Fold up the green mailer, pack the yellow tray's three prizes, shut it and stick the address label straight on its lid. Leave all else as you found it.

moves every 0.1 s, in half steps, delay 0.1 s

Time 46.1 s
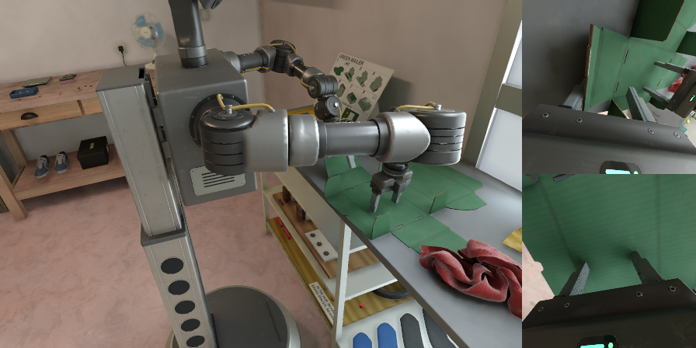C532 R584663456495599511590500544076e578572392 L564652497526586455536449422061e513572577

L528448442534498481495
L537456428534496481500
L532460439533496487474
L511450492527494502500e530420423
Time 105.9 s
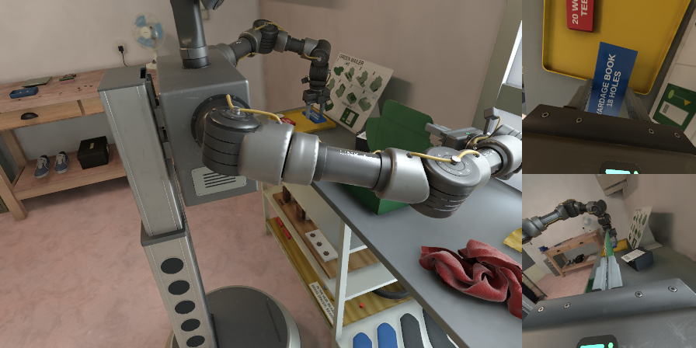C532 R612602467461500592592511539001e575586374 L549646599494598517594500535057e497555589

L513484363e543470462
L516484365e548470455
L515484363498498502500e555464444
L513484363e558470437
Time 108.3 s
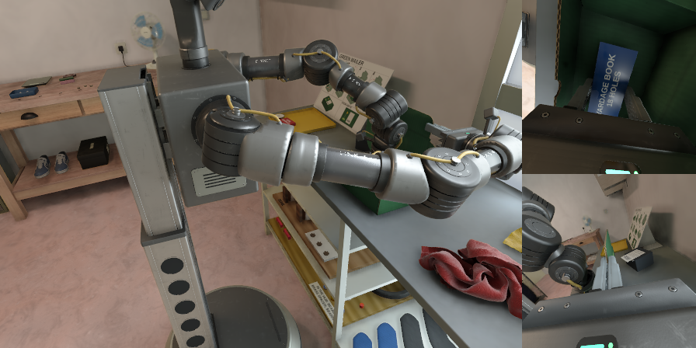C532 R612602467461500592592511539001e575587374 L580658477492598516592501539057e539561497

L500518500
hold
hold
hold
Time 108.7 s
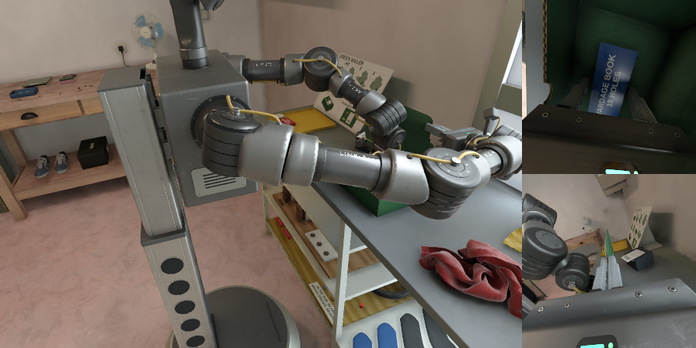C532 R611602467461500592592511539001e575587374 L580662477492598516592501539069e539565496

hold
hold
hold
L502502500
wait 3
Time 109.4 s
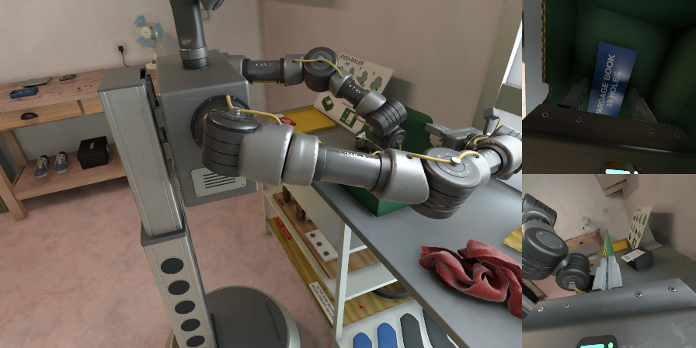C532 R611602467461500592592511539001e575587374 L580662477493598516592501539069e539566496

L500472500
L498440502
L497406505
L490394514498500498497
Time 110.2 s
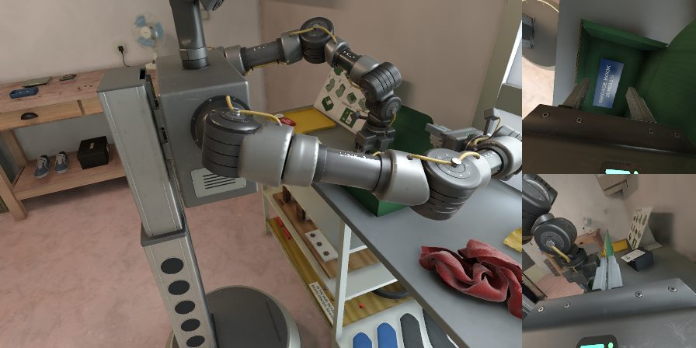C532 R611602467461500592592511539001e575587374 L576640484495599513592500539066e538547515

L439492613483500494500e451480670
L439494613483500494500e438488662
L439496615483500496500e426498654
L443500617487500496500e418500638
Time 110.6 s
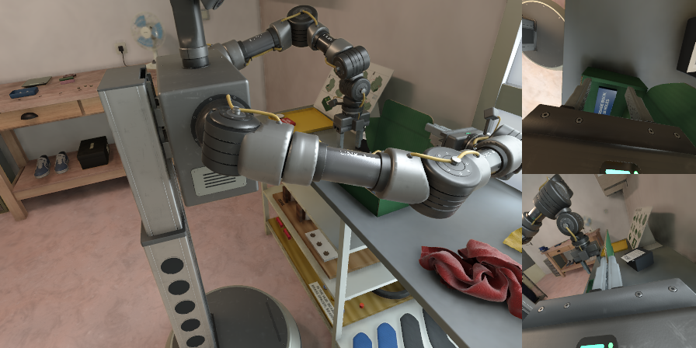C532 R612602467461500592592511539001e575586374 L564637506500600501592500539062e529542549

R502504500 L448504618490498497500
L452508620494498497497
L454512621494498499500
L454516623496498499497e411514585
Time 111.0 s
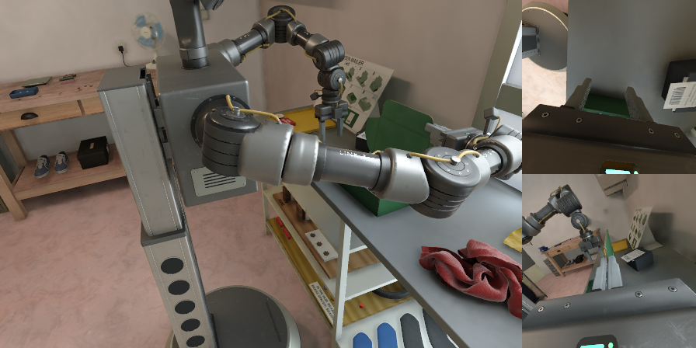C532 R612602467461500592591511539001e575586375 L554637529503600493592500540062e512543574

L456518623e413512573
L456518623498498498500e408514567
L456516623e411520559
L456516623498498498500e412518550
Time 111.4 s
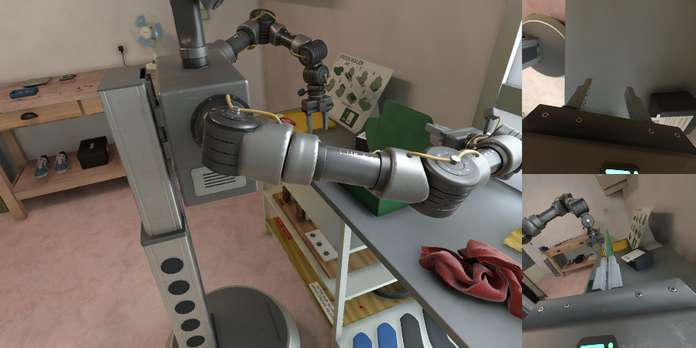C532 R612602467461500592591511539001e575586375 L545640554504599490591500541059e494546590

L456516623498498498500e414532546
L456516621
L454516623498498500500
L456516623498498500500
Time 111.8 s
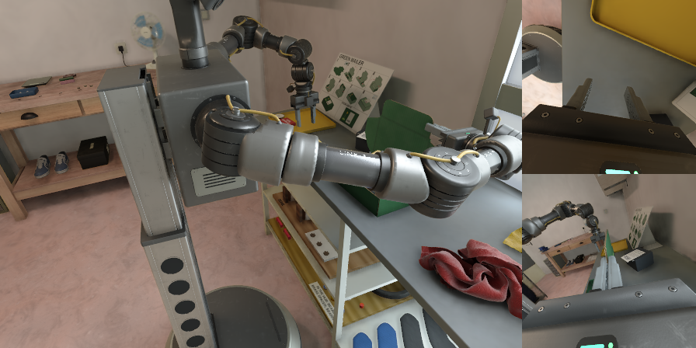C532 R612602467461500592592511539001e575586375 L536643578505599488591500542059e477552599

L458516621498498498500
L456518623498498498500
L456518623498496498500
L458516621
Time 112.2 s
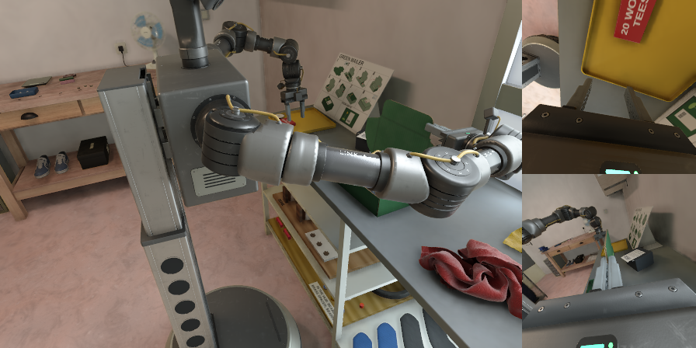C532 R612602467461500592592511539001e575586375 L527647602506599486590500543059e466556603

L464512602498498498500
L473510580
L484506547
hold
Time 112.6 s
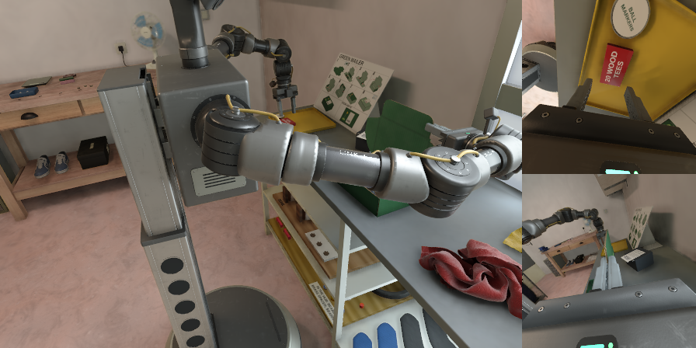C532 R612602467461500592592511539001e575586375 L519649623508598484590500545059e465559603

hold
hold
hold
hold
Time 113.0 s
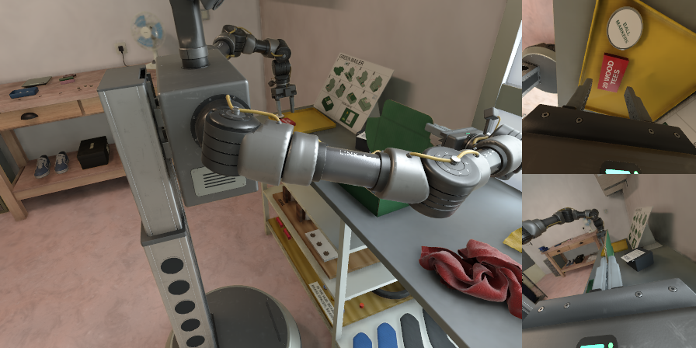C532 R612602467461500592592511539001e575586375 L519650625507599485590500544059e465559603

hold
L502500498
hold
L502500500
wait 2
L502512498500500500504
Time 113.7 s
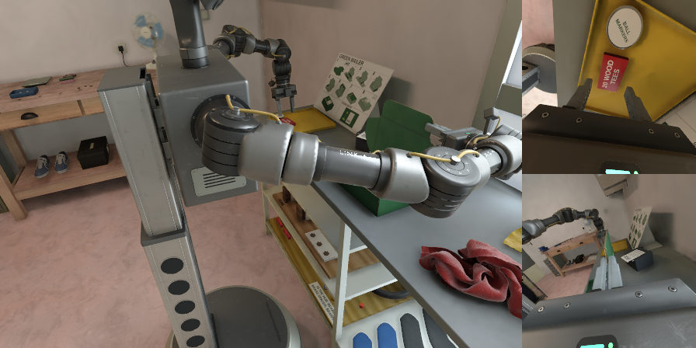C532 R612602467461500592592511539001e575586375 L519650625508599485590500545059e465559603

L502526498500500500509
L504540497
L504546499500500500503e510532499
L504542499e508534499
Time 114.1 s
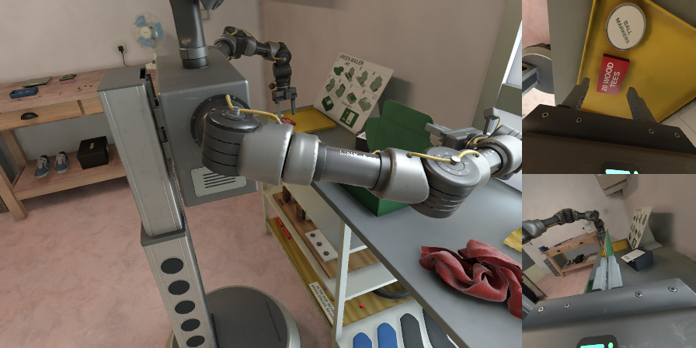C532 R612602467461500592592511539001e575586375 L519654625507599485590500545068e466561603

L502534500e506526499
L502518500e504510497
hold
hold
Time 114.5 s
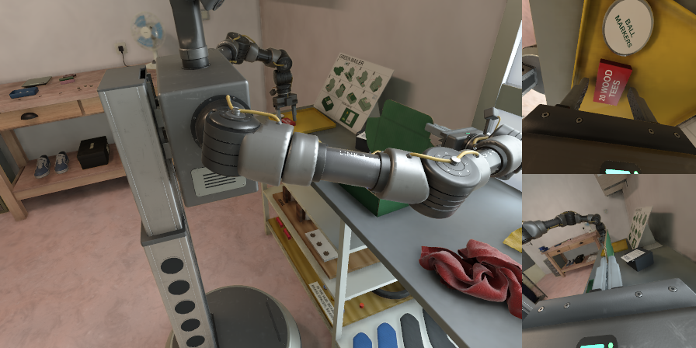C532 R612602467461500592592511539001e575587375 L520661625507599485590500544070e468566603

L500500500500500500475
hold
hold
hold
hold
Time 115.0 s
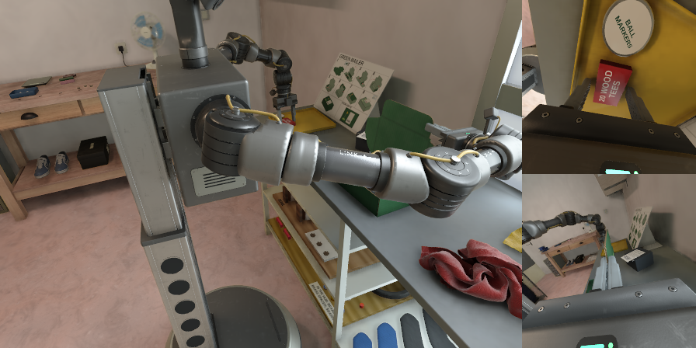C532 R612602467461500592592511539001e575586375 L520661625507599485590500544056e468566603

hold
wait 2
L502478500
L503454494
L514436468
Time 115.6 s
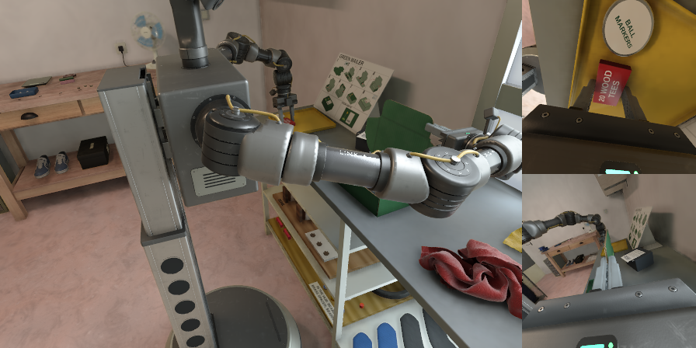C532 R612602467461500592592511539001e575586375 L520660625507599485590500544047e468565603

L523438434
L537454404500502500500
L544470383
L549482372e523486493
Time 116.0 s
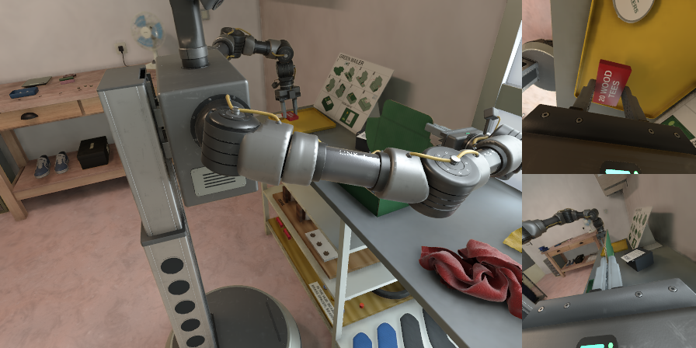C532 R611602467461500592592511539001e575586375 L524649614508599485590500544047e464560604

L549484370500502502500
L549484370
L547482372498504500500
L547484372
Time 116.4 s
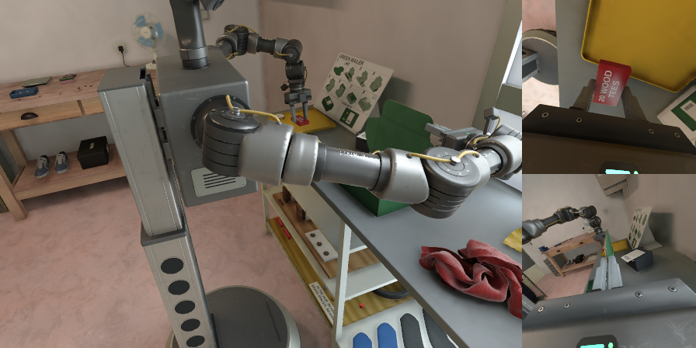C532 R612602467461500592592511539001e575587375 L533645589507599486590500543047e471558602

L549484372e573490472
L549484370500502500500e578484467
L549482372e585484458
L547482372498502500500e588484450
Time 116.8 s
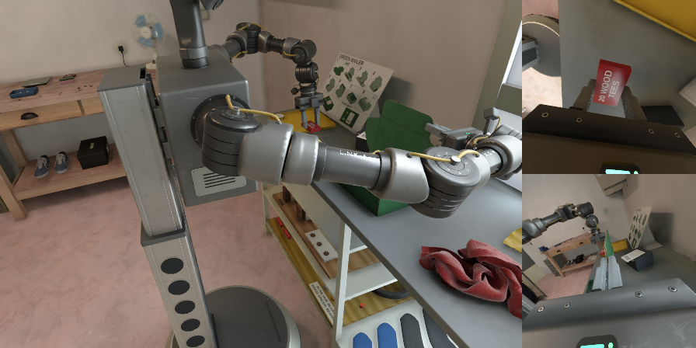C532 R612602467461500592592511539001e575586375 L543642564507599485591500542047e484556597

L547484372498502500500
L547484372
L549486374500504500500
L552488376
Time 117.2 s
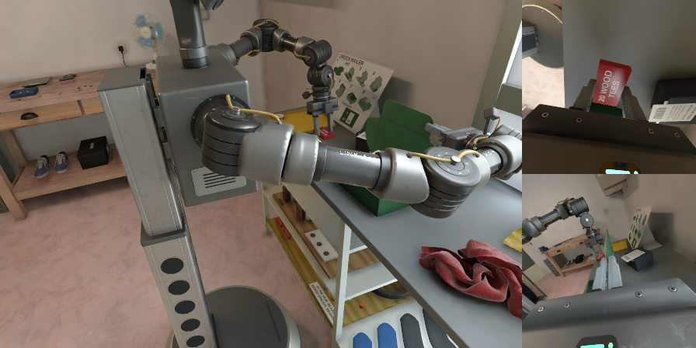C532 R612602467461500592592511539001e575586375 L552639538507599485591500541047e502553586

L552492380
L552498382e578494408
L555500385
L555502385
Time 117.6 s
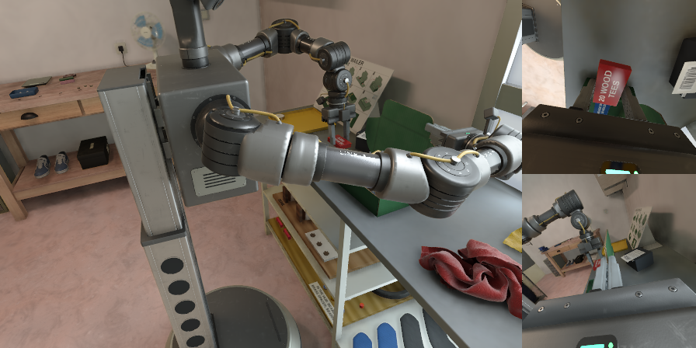C532 R612602467461500592592511539001e575586375 L562637514506599485592501539047e519553569

L555502385
L555502385
L555502387
L557504385e540506381
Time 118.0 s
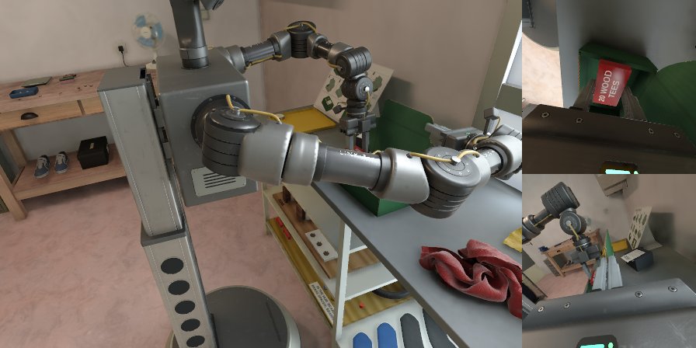C532 R612602467461500592592511539001e575586375 L573637492506599485592501539047e532553548

L552512392e532508381
L539538418e522524408
L524568452e514548442
L512588482e510560472
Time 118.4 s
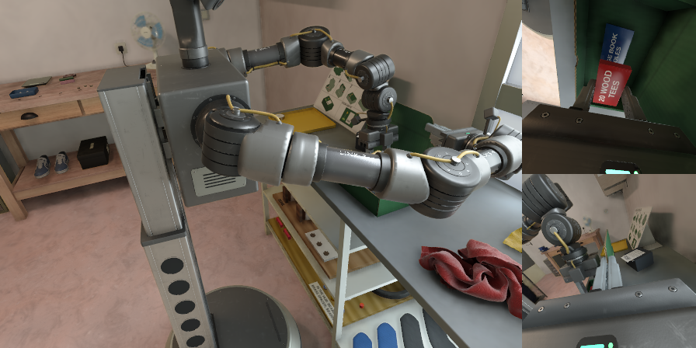C532 R612602467461500592592511539001e575587375 L583640471506599485592501539047e539556525

L506588497e506558485
L500570502
L500544502500500498512
L500520500
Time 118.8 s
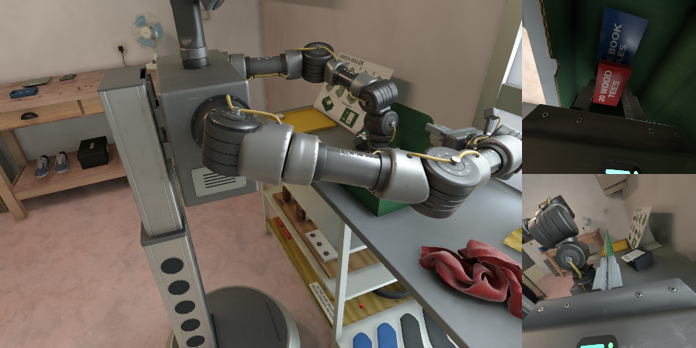C532 R612602467461500592592511539001e575587375 L584657468506599485592501539047e540567520

hold
hold
hold
hold
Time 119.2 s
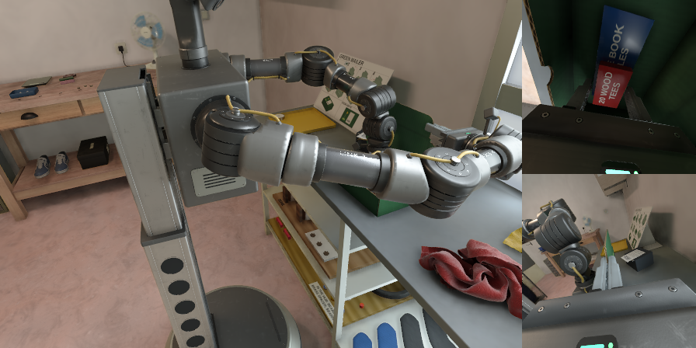C532 R612602467461500592592511539001e575587375 L584659468507599484592500539059e540569521

hold
hold
L500500502
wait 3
L500470500
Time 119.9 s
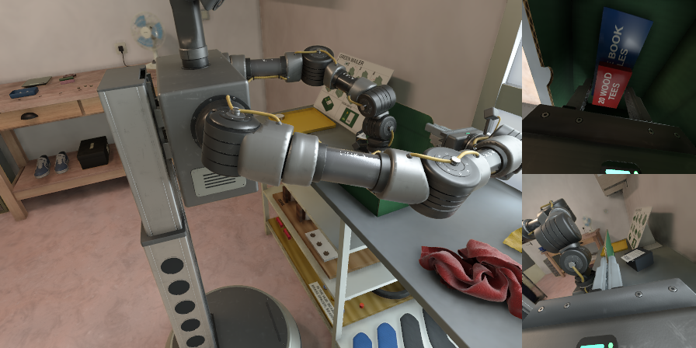C532 R612602467461500592592511539001e575587375 L584659469507599484592500539059e540569521

L498438502
L492406513
L480400533502500502503
L463422570505500503500e482436571
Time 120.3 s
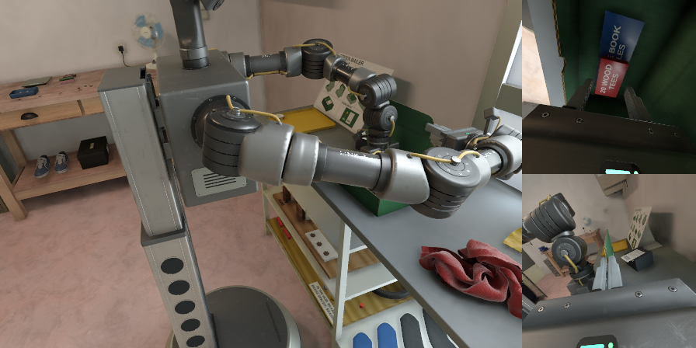C532 R612602467461500592592511539001e575587375 L583649469507599484592500539059e539562524

L447456602507500505504
L438482624507500505500
L435490628509500505500e457478613
L435494628509500505500e450464604
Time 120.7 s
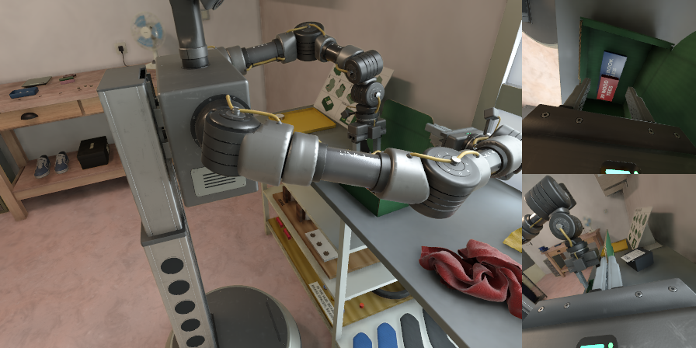C532 R612602467461500592592511539001e575586375 L575637487505599488592500539064e534553541

L434494624509500505504e444458594
L437496628507500505500
L439500630506500503500
L445506631505500503500
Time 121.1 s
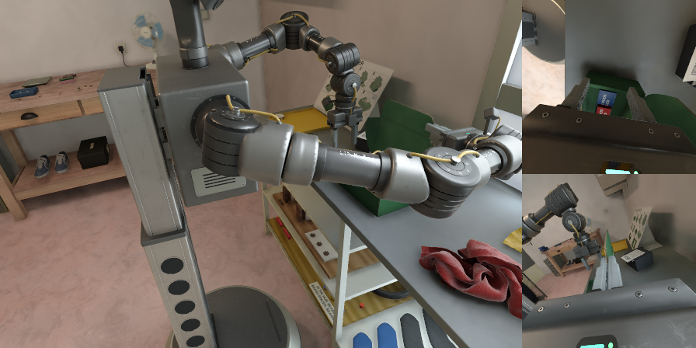C532 R612602467461500592592511539001e575587375 L562636511503600494592500539068e524546561

L447510630
L449514630502500502500e419504584
L451514630502500502500e416500576
L453514630
